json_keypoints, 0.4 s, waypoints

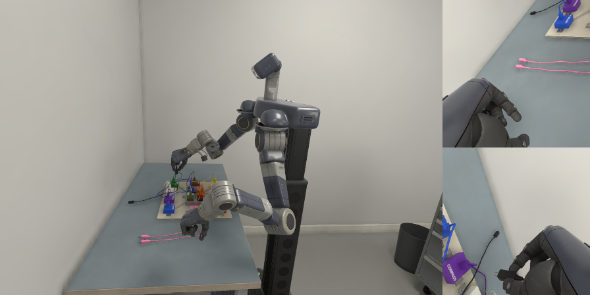R 464 -132 1013, 21 -44 -87, 93 36 4, 1, tips 16 34 125, 16 56 125, 7 45 63, -10 43 56, -22 42 51. L 360 367 964, -8 -11 -99, -82 57 0, 9, tips 14 -30 124, 15 -64 125, 6 -44 74, -10 -40 66, -21 -39 60. Base. Camera 383 1079 1485, -12 -95 -27, -99 11 5
{"right": {"points": [439.5, -78.7, 1118.1, 454.1, -135.5, 1012.9, 474.1, -127.7, 1013.7], "thumb": [15.8, 34.0, 124.8], "index": [16.2, 56.2, 125.3], "middle": [6.6, 44.8, 63.2], "ring": [-10.1, 43.3, 55.9], "little": [-21.8, 42.2, 50.7]}, "left": {"points": [369.7, 380.9, 1083.3, 348.4, 375.7, 964.4, 372.5, 359.0, 964.4], "thumb": [14.4, -29.7, 124.0], "index": [15.4, -64.3, 125.0], "middle": [6.1, -43.7, 74.1], "ring": [-9.7, -40.0, 66.2], "little": [-21.4, -39.0, 59.7]}, "base": [0.0, 0.0, 0.000]}

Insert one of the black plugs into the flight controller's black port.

{"right": {"points": [427.0, -87.8, 1121.9, 428.8, -150.2, 1018.9, 448.6, -148.1, 1019.9], "thumb": [17.8, 52.0, 118.8], "index": [19.4, 39.2, 118.3], "middle": [6.6, 44.8, 62.2], "ring": [-10.3, 42.6, 56.2], "little": [-21.4, 42.2, 50.6]}, "left": {"points": [369.7, 380.5, 1083.4, 348.4, 375.5, 964.5, 372.3, 358.9, 964.5], "thumb": [14.7, -30.3, 123.9], "index": [14.8, -64.0, 124.8], "middle": [5.7, -43.9, 73.8], "ring": [-9.7, -40.0, 66.3], "little": [-21.2, -39.0, 59.8]}, "base": [0.1, -0.1, 0.000]}
